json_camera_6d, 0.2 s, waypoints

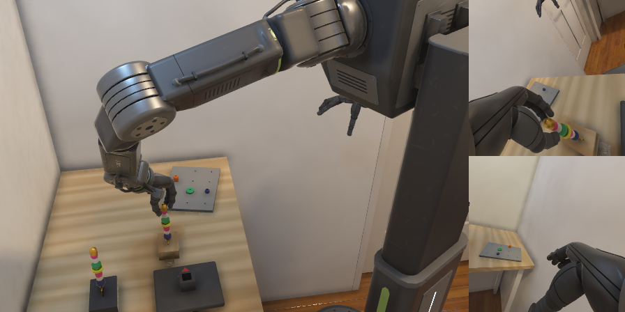R 278 -94 1329, -48 79 37, -76 -59 27, 81, tips 13 -10 103, 18 89 104, 3 90 105, -11 90 102, -24 88 86. L -167 122 1136, 1 83 56, -46 50 -73, 22, tips 12 -22 104, 20 -57 105, 6 -57 105, -8 -34 56, -18 -33 49. Base. Camera 882, -1 -82 -57
{"right": {"position": [0.278, -0.094, 1.329], "rotation": [-0.429, 0.152, -0.890, -0.763, -0.589, 0.267], "gripper": 0.081, "thumb": [0.013, -0.010, 0.103], "index": [0.018, 0.089, 0.104], "middle": [0.003, 0.090, 0.105], "ring": [-0.011, 0.090, 0.102], "little": [-0.024, 0.088, 0.086]}, "left": {"position": [-0.167, 0.122, 1.136], "rotation": [0.887, 0.254, -0.386, -0.462, 0.502, -0.731], "gripper": 0.022, "thumb": [0.012, -0.022, 0.104], "index": [0.020, -0.057, 0.105], "middle": [0.006, -0.057, 0.105], "ring": [-0.008, -0.034, 0.056], "little": [-0.018, -0.033, 0.049]}, "base": [0.000, 0.000, 0.000]}

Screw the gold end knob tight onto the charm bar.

{"right": {"position": [0.278, -0.094, 1.329], "rotation": [-0.430, 0.152, -0.890, -0.763, -0.589, 0.268], "gripper": 0.081, "thumb": [0.013, -0.010, 0.103], "index": [0.018, 0.089, 0.104], "middle": [0.003, 0.090, 0.105], "ring": [-0.011, 0.090, 0.102], "little": [-0.024, 0.088, 0.086]}, "left": {"position": [-0.167, 0.122, 1.136], "rotation": [0.884, 0.259, -0.389, -0.467, 0.506, -0.725], "gripper": 0.021, "thumb": [0.013, -0.023, 0.104], "index": [0.020, -0.055, 0.105], "middle": [0.005, -0.055, 0.105], "ring": [-0.008, -0.034, 0.056], "little": [-0.018, -0.033, 0.049]}, "base": [0.000, 0.000, 0.000]}
